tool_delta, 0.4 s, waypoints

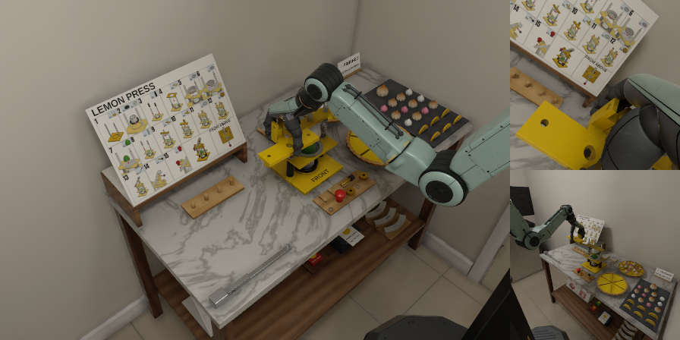R 74 860 960, 5 100 -8, -60 10 79, 80, tips 19 7 149, 31 107 150, 8 106 149, -13 51 67. Base. Camera 1116, -1 71 70, 100 1 0

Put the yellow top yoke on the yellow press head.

R371569444498499493485t501535495i499491501m500480497r500500500 B500500500
